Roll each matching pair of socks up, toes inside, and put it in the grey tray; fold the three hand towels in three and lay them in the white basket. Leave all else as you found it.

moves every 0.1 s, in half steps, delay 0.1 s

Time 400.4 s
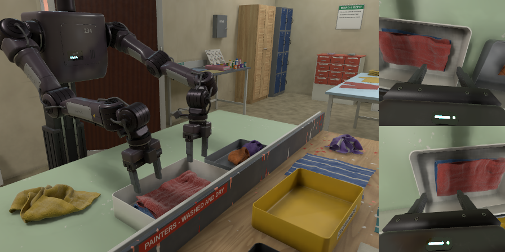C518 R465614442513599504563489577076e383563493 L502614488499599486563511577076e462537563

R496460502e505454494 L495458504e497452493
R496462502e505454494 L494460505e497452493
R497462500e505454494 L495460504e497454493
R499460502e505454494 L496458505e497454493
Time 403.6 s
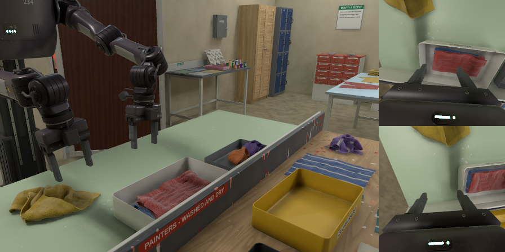C518 R422591418513599504563489577076e340537469 L460592464498599486563512577076e419513538

hold
hold
hold
hold
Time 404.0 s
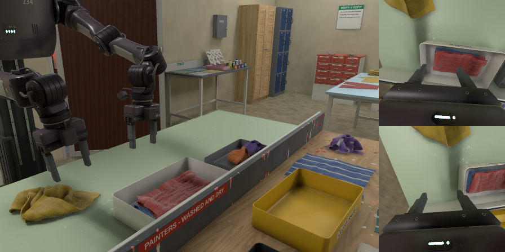C518 R420591417513599504563489576076e339538469 L458591463499599486563511577076e418513538

hold
R489500515496498502495
R477500525494494505500
R463504537490490510495
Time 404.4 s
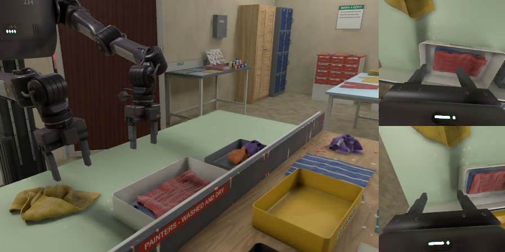C518 R419592419511599502563491577076e339539470 L459592463499599486563512577076e418513538

R456508547485488514500
R453516555481488516500
R452518556483486517495
R452522556483486517500
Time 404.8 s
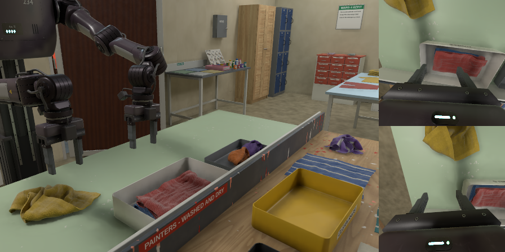C518 R410594429501600491555507583071e329547474 L458591463499599486563512577076e418513538

R453524555483486517500
R454526553483486517500
R455528552483486517495
R456530550481486513500
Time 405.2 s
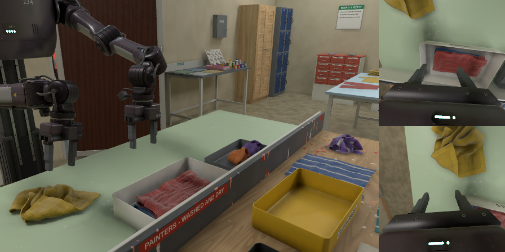C518 R400600441490597477544525586061e318552474 L459591463499599486563512577076e418513538

R458532548480486510495
R460536548479486509500
R462542549479488509495
R462550546479488509500
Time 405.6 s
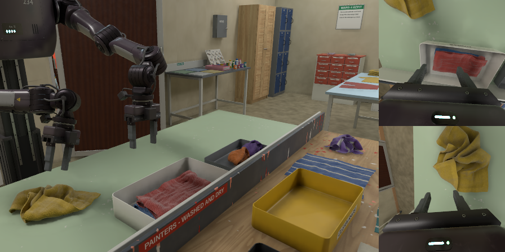C518 R392608452486591460532543585052e309553469 L458591463499599486563512577076e418513538

R466554544480488508495
R468552541481488506500
R473546537484488505495
R478536526486492505500
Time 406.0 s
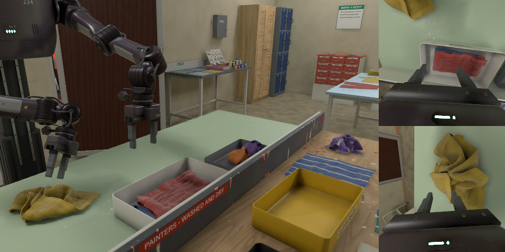C518 R384620461486582445522557579042e308551465 L459591463499599486563512577076e418513538

R487522518490496503500
R494508508
R498502503
L495498504
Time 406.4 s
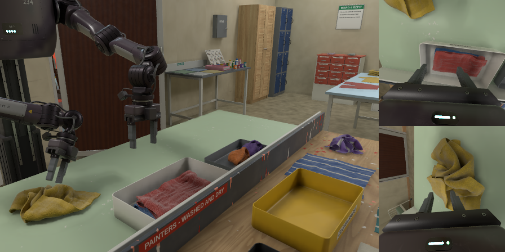C518 R382624464486578440518562576041e311550464 L459591463499599486563512577076e418513538

hold
R499498502500500500495
R502502497
R506508492
R507514483497504500500
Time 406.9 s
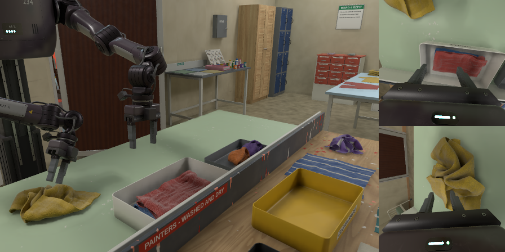C518 R383625463486579440518562576036e311550465 L458591463499599486563512577076e418513538

R508520476494506501500
R506524475
R500526476
R495526476
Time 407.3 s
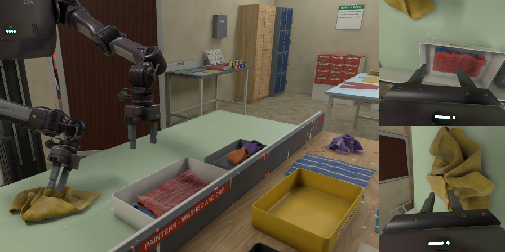C518 R385630458483577438520564574036e315550466 L459592463499599486563512577076e418513538

R492524480
R492518487
R493512493
R495506496
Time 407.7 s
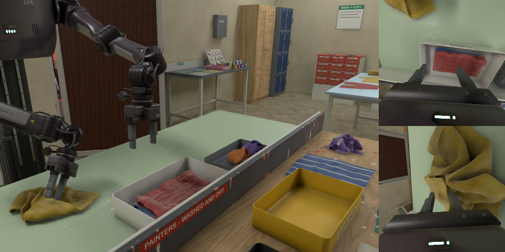C518 R383635454484577438520564574036e315550466 L458592463499599486563512577076e418513538

hold
hold
R497500498
R496502495
R496504492497502500500
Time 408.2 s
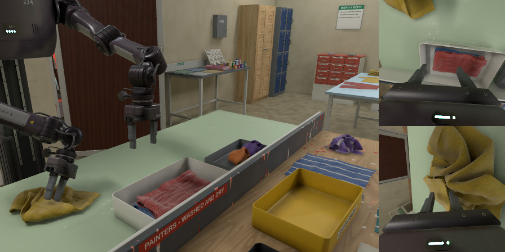C518 R383635454484577438520564574036e315550466 L458592464499599486563512577076e418513538

R497506490
R495506489
R495504489
R496500492
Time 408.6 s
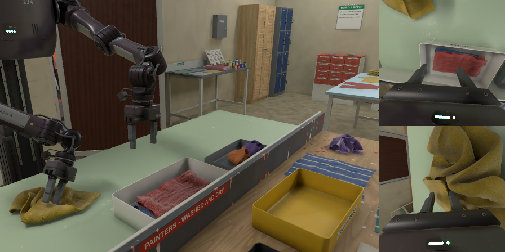C518 R383637451483576438520565573036e316550466 L458592463499599486563512577076e418513538

R496498495
R497498498
hold
hold
